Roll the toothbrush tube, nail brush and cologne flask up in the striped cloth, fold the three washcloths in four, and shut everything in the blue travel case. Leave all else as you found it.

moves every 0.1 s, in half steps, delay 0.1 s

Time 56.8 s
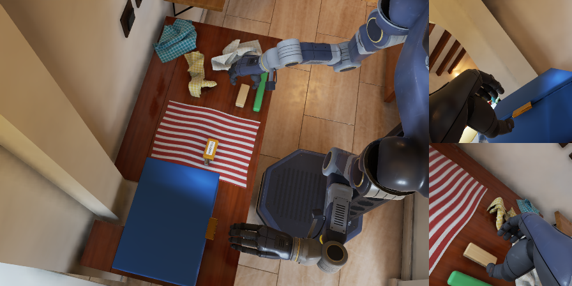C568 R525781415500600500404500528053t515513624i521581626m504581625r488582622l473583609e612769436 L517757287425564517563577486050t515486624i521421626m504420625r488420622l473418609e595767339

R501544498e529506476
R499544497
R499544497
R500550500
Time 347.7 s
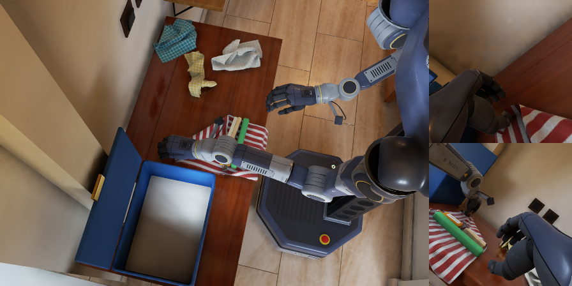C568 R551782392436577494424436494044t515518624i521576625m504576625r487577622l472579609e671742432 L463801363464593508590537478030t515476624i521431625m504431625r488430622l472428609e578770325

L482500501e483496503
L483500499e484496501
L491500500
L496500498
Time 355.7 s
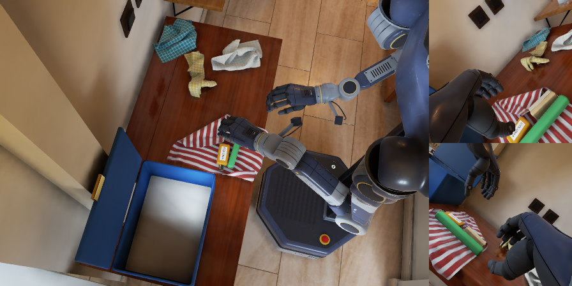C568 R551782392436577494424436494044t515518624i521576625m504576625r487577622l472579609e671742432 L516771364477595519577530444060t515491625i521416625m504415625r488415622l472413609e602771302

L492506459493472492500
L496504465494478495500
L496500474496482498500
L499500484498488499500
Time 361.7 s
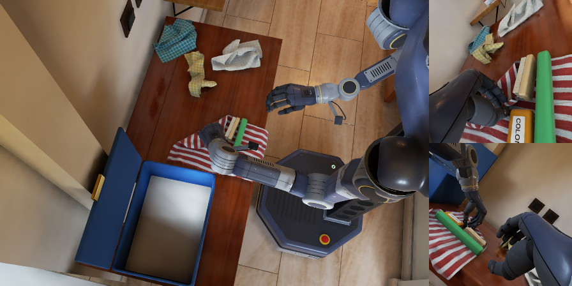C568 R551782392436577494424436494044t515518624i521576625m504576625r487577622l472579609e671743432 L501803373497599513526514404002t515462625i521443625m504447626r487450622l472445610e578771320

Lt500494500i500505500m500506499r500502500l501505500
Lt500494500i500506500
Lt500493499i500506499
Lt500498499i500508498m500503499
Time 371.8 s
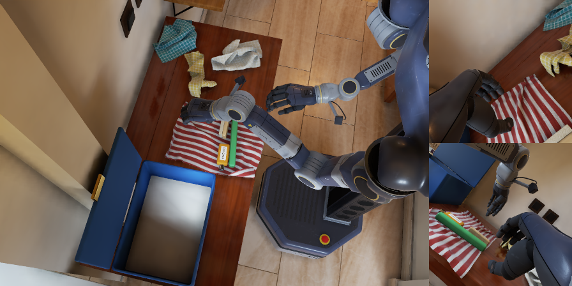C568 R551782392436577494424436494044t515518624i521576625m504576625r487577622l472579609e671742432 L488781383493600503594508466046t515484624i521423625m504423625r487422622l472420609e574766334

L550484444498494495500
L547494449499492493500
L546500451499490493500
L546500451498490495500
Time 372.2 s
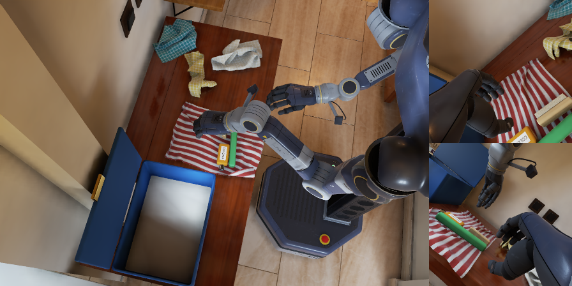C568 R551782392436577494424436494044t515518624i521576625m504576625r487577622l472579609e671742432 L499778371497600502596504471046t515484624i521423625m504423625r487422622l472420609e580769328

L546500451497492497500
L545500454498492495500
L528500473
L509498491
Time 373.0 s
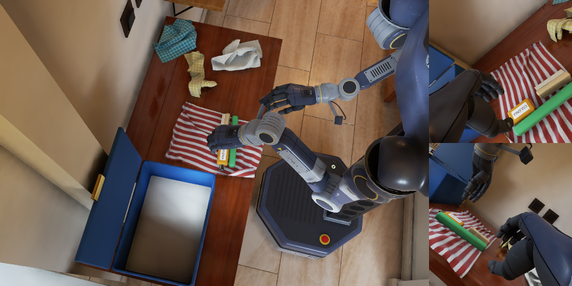C568 R551782392436577494424436494044t515518624i521576625m504576625r487577622l472579609e671742432 L509778360500600500597500478046t515484624i521423625m504423625r487422622l472420609e587772319

L492522523500496500500
L489526528500496500500
L489526528499496502500
L490528526499494502500
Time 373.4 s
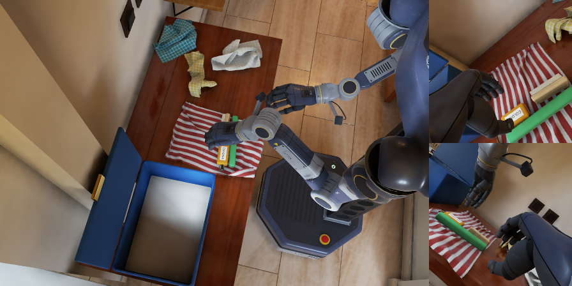C568 R551782392436577494424436494044t515518624i521576625m504576625r487577622l472579609e671742432 L507783365501600500598499480049t515485624i521421625m504421625r487421622l472419609e586771320

L490528526502494501500
L490526526502496501500
L491524525500496500500
L493514515
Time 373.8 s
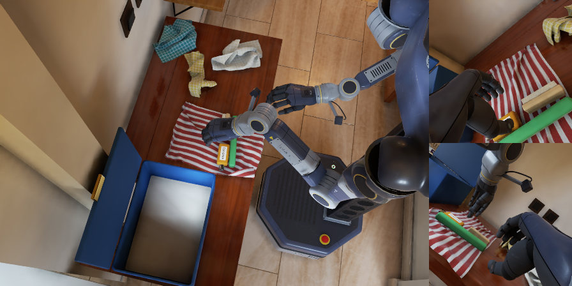C568 R551782392436577494424436494044t515518624i521576625m504576625r487577622l472579609e671742432 L504789372500600500599500484050t515485624i521421625m504421625r487420622l472419609e585771322

hold
hold
hold
L503502499
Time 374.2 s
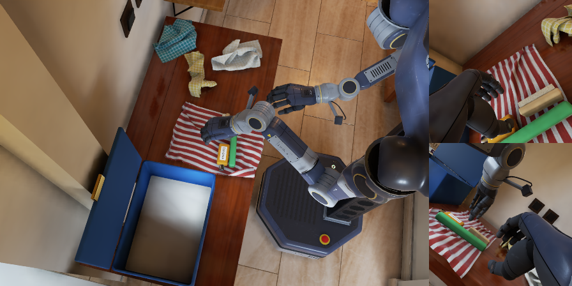C568 R551782392436577494424436494044t515518624i521576625m504576625r487577622l472579609e671742432 L504790373500600500599500485050t515485624i521421625m504421625r487420622l472419609e584771323

L503506499
L503510499
L501510498
L501510498
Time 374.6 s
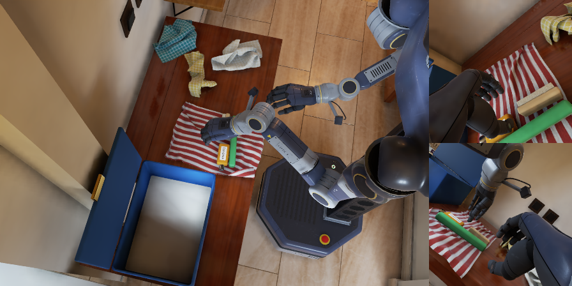C568 R551782392436577494424436494044t515518624i521576625m504576625r487577622l472579609e671742432 L504792373500600500599500485050t515485624i521421625m504421625r487420622l472419609e585771322

L501510498
L501510498
L503510499
L503510499
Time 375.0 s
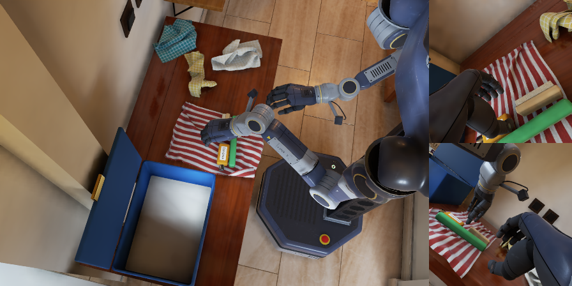C568 R551782392436577494424436494044t515518624i521576625m504576625r487577622l472579609e671742432 L504795373500600500599500485050t515485624i521421625m504421625r487420622l472419609e585771321

L501510498
L501510498
L501510498
L503512499
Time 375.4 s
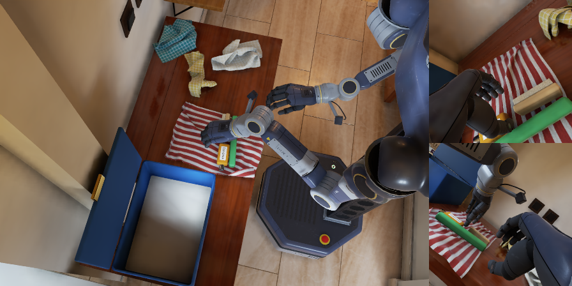C568 R551782392436577494424436494044t515518624i521576625m504576625r487577622l472579609e671742432 L504797373500600500599500485050t515485624i521421625m504421625r487420622l472419609e586771320

L503510499
L500510500
L500510500
L501510498
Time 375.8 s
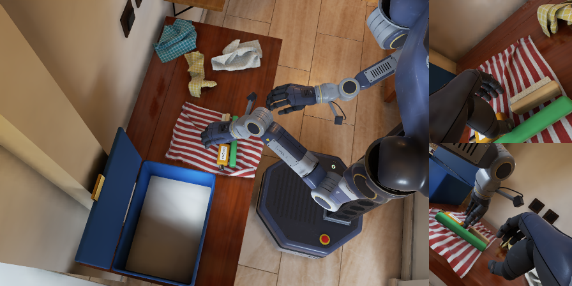C568 R551782392436577494424436494044t515518624i521576625m504576625r487577622l472579609e671742432 L504800373500600500599500485050t515485624i521421625m504421625r487420622l472419609e586771320

L503510499
L503510499
L503508499
L501504498
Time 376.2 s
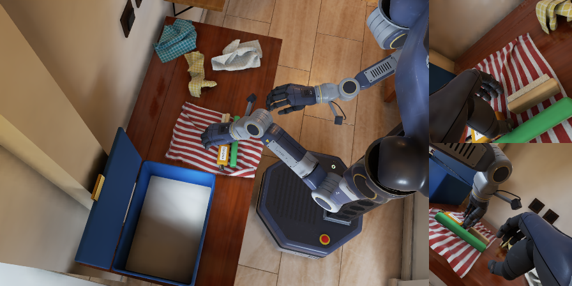C568 R551782392436577494424436494044t515518624i521576625m504576625r487577622l472579609e671742432 L504802373500600500599500485049t515485624i521421625m504421625r487420622l472419609e587772319

hold
hold
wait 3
L502498501
hold
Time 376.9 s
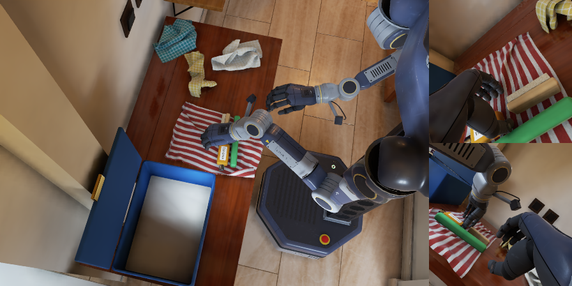C568 R551782392436577494424436494044t515518624i521576625m504576625r487577622l472579609e671742432 L504802373500600500599500485050t515485624i521421625m504421625r487420622l472419609e587772319

hold
hold
L508498497
L513498495
L513500495
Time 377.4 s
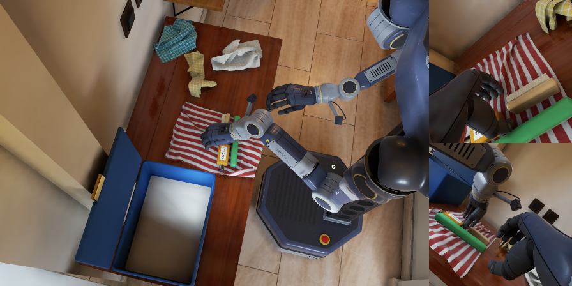C568 R551782392436577494424436494044t515518624i521576625m504576625r487577622l472579609e671742432 L504802373500600500599500485049t515485624i521421625m504421625r487420622l472419609e587772319

L513500495
L513500495
L515500496
L515498496
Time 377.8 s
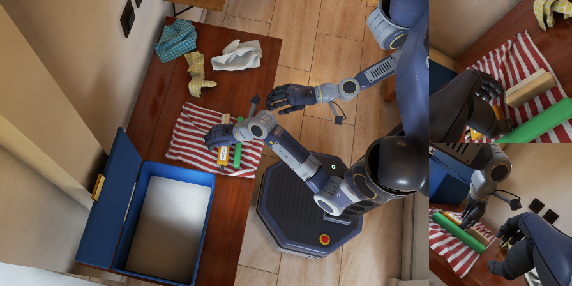C568 R551782392436577494424436494044t515518624i521576625m504576625r487577622l472579609e671742432 L507802372500600500599500485049t515485624i521421625m504421625r487420622l472419609e589772316

L511498494
L506500487
L502500481
L498498479
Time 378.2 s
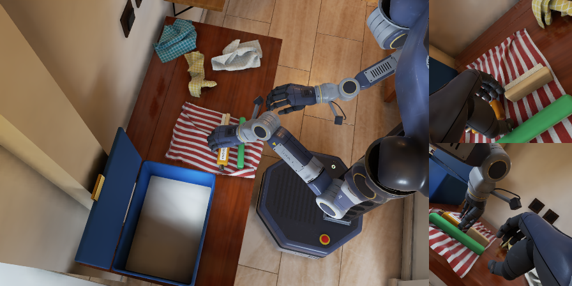C568 R551782392436577494424436494044t515518624i521576625m504576625r487577622l472579609e671742432 L509802371500600500599500484050t515485624i521421625m504421625r487420622l472419609e590772314

L498498479
L500500480
L500500480
L498498479
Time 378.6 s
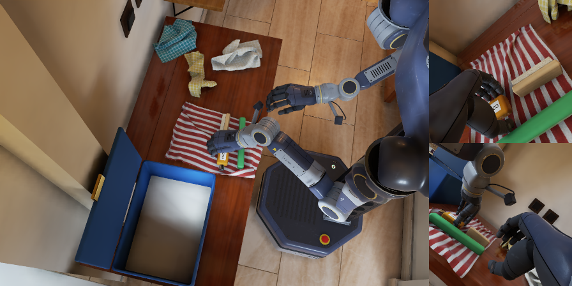C568 R551782392436577494424436494044t515518624i521576625m504576625r487577622l472579609e671742432 L509802366500600500599500484050t515485624i521421625m504421625r487420622l472419609e591772312

L498500479
L498500479
L498498481
L499498488
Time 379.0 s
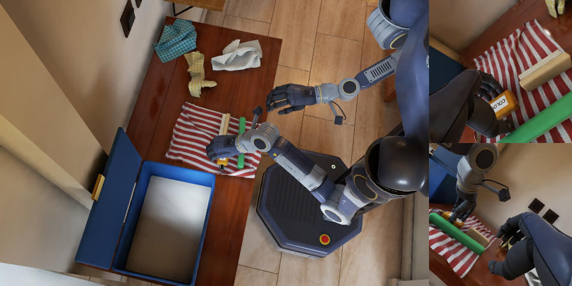C568 R551782392436577494424436494044t515518624i521576625m504576625r487577622l472579609e671742432 L508802362500600500599500485050t515485624i521421625m504421625r487420622l472419609e593772310

hold
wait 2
Lt500494500i500504500m500505500r500505500l500504500
L503500499
Li500504500m500505500r500505500l500504500
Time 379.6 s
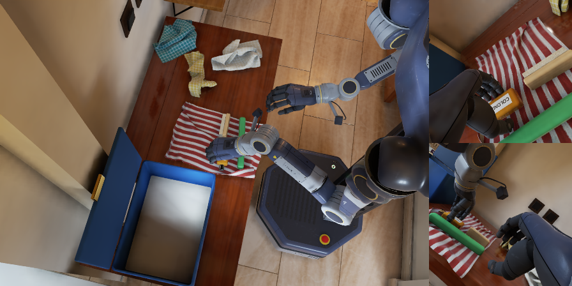C568 R551782392436577494424436494044t515518624i521576625m504576625r487577622l472579609e671742432 L508802361500600500599500485048t515485624i521422625m504422625r487421622l472419609e593772310

Lt500496500i500504500m500505500r500505500l500504500
Lt500497500m500505500r500505500l500504500
Lt500497500i500503501m500505500r500505500l500504500
Lt500501500i500503501m500499500r500505500l500504500
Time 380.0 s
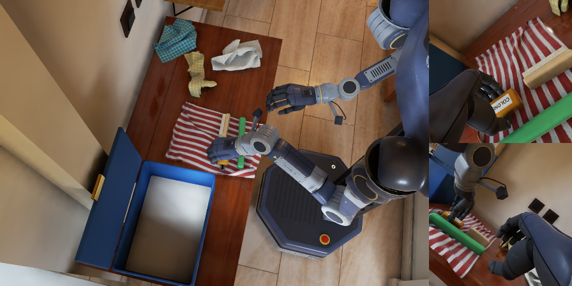C568 R551782392436577494424436494044t515518624i521576625m504576625r487577622l472579609e671742432 L508802360500600500599500485037t515479624i521427625m504428625r487428622l472425609e593772309

Li500504500r500505500l500505500
Lt500499500i500501500m500501500r500501500l500505500
Lt500488498i500504499m500504499r500501500
Lt501479495i500507498m500506498r500502499
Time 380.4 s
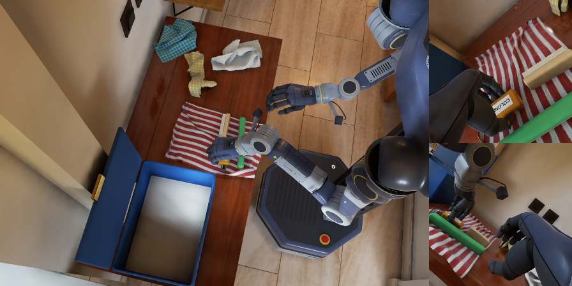C568 R551782392436577494424436494044t515518624i521576625m504576625r487577622l472579609e671742432 L508802360500600500599500485038t515481625i521430625m504428625r487432622l472431609e593772309

Lt501475493i500511497m500506498r501504499
Lt501477494i500512497
Li500513497m500507498l500501500
hold
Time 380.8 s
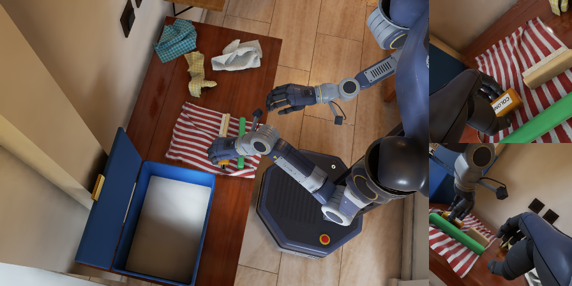C568 R551782392436577494424436494044t515518624i521576625m504576625r487577622l472579609e671742432 L508802360500600500599500485033t516477624i521429625m504430625r487431622l472432609e593772309

hold
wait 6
L500486500
L497474503
L496470505
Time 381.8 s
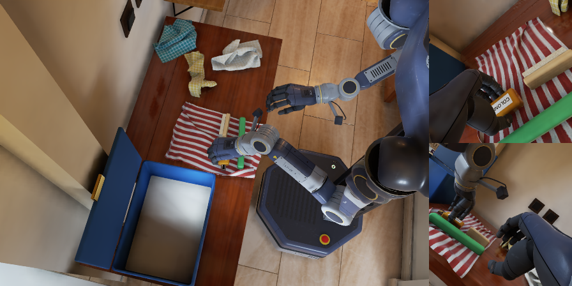C568 R551782392436577494424436494044t515518624i521576625m504576625r487577622l472579609e671742432 L508801361500600500599500485033t516477624i521429625m504430625r488432622l472433609e593772310

L493470506
L483478512500502500500
L473488521500504500500
L470494524500506500500
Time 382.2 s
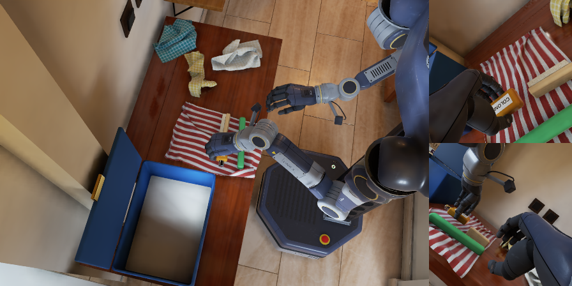C568 R551782392436577494424436494044t515518624i521576625m504576625r487577622l472579609e671742432 L505796362500600500599500484033t516478624i521429625m504430625r488432622l472433609e590772314

L468492523500506500500
L468492523500506500500t499478494m501506499
L470494524501506503500
L479502528501506503500
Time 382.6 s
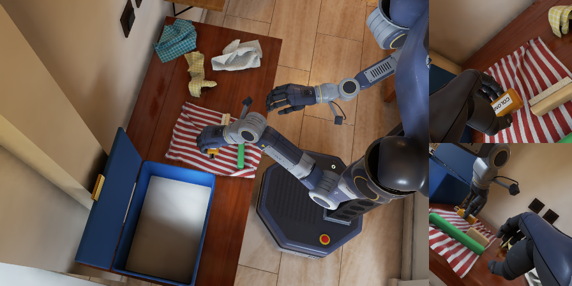C568 R551782392436577494424436494044t515518624i521576625m504576625r487577622l472579609e671742432 L498794368501600500598499479033t516478624i521429625m504430625r488432622l472433609e584771322

L486510531500506500500
L490512533500508500500e492496523
L490512531502508501500
L496508518
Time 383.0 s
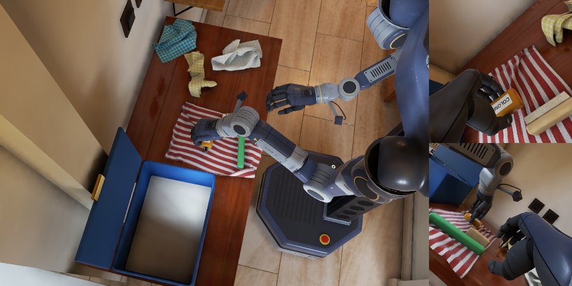C568 R551782392436577494424436494044t515518624i521576625m504576625r487577622l472579609e671742432 L494796375500600500597500474033t516478624i521430625m504430625r488431622l472433609e580770327

hold
hold
hold
hold
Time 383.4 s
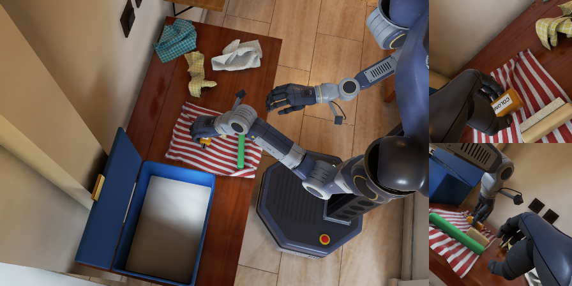C568 R551782392436577494424436494044t515518624i521576625m504576625r487577622l472579609e671742432 L493798377500600500596500473033t516478624i521430625m504430625r488431622l472433609e580769328

L503500499
L503504499
L501508498
L501508498
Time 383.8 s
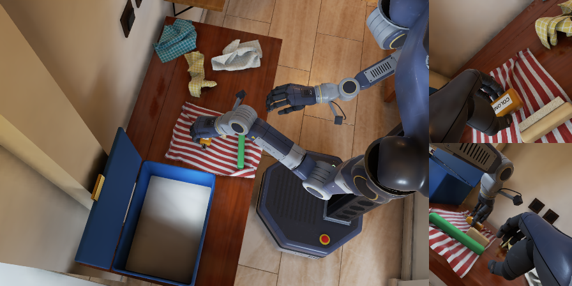C568 R551782392436577494424436494044t515518624i521576625m504576625r487577622l472579609e671743432 L493798377500600500596500473033t516478624i521430625m504430625r488431622l472433609e580770328

L501506498
L503506499
L503508499
L503508499
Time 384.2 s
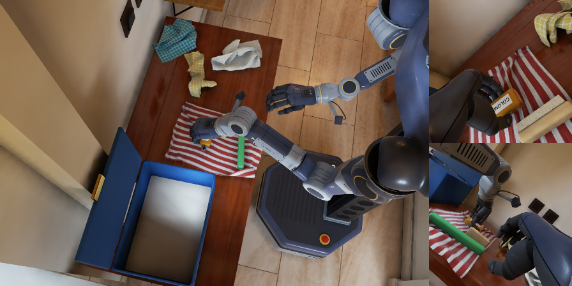C568 R551782392436577494424436494044t515518624i521576625m504576625r487577622l472579609e671743432 L493801377500600500596500473033t516478624i521430625m504430625r488431622l472433609e580770327

L501506498
L501506498
L501506498
hold
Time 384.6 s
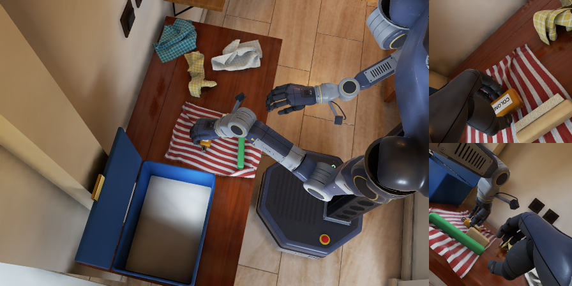C568 R551782392436577494424436494044t515518624i521576625m504576625r487577622l472579609e671743432 L493802377500600500596500473033t516478624i521430625m504430625r488431622l472433609e581770327

hold
L503502499t500489498i500506499m500503499r500502499
Lt500501500i500501500m500501500r500501500
Lt500501500i500498500m500498500r500498500l500498500
Lt500502500i500497500m500497500r500497500l500497500
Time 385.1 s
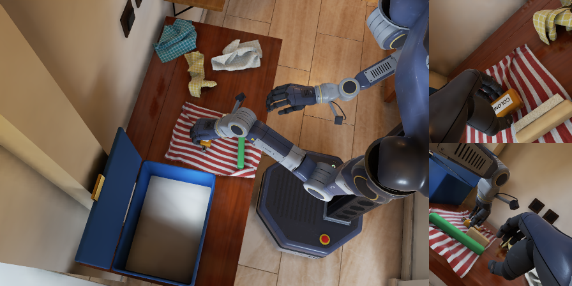C568 R551782392436577494424436494044t515518624i521576625m504576625r487577622l472579609e671743432 L493802377500600500596500473035t516480624i521429625m504430625r488431622l472433609e581770327

Lt500502500i500496500m500496500r500496500l500496500
hold
Li500499500m500498500r500497500l500497500
Lr500497500l500493500
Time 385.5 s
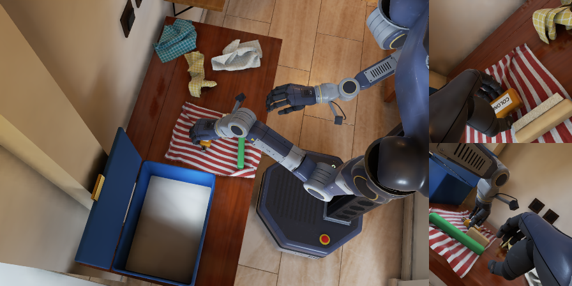C568 R551782392436577494424436494044t515518624i521576625m504576625r487577622l472579609e671743432 L493803377500600500596500473041t516481624i521425625m504426625r488427622l472429609e581770327

Lt499500500
hold
hold
hold
L501482498
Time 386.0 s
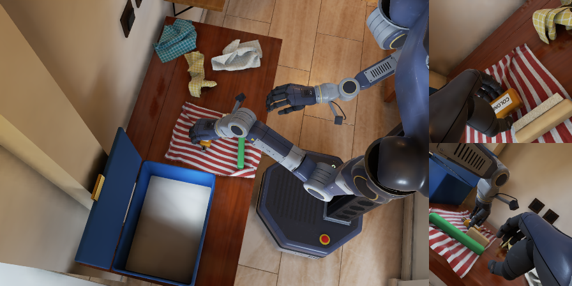C568 R551782392436577494424436494044t515518624i521576625m504576625r487577622l472579609e671743432 L493803377500600500596500473042t515482624i521425625m504425625r488425622l472423610e581770327

L501464498500498500500
L503458499
L504462502500498500500
L517474510500496500500
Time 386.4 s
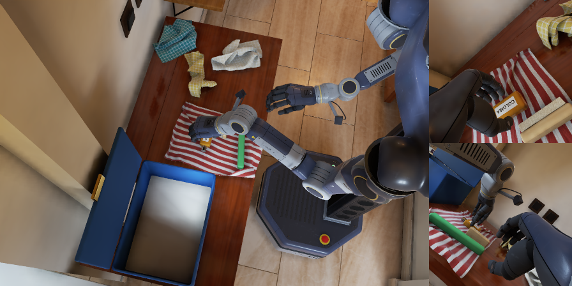C568 R551782392436577494424436494044t515518624i521576625m504576625r487577622l472579609e671743432 L493797377500600500596500473042t515482624i521425625m504425625r488425622l472422609e580769328

L531484519500496500500
L538490522500496500500
L538492522500494500500
L537496521
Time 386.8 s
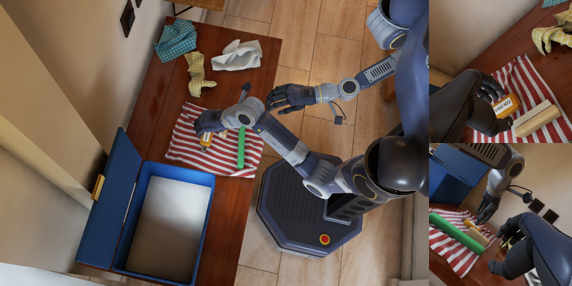C568 R551782392436577494424436494044t515518624i521576625m504576625r487577622l472579609e671743432 L499793381500600500597500476042t515482624i521425625m504425625r488425622l472422609e581770328

L537502519500496500500
L536506517500494500500
L533506515
L522504510500498500500
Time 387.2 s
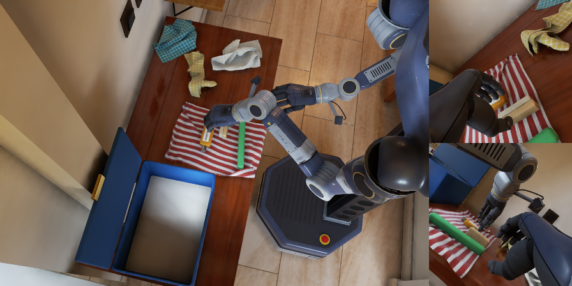C568 R551782392436577494424436494044t515518624i521576625m504576625r487577622l472579609e671743432 L506793385500600500598500480042t515482624i521425625m504425625r488425622l472422609e583770327

L508500501
hold
hold
L501502498t500496500i500502500m500501500r500503500l500504500
L501506498t501486498i499507499m500504499
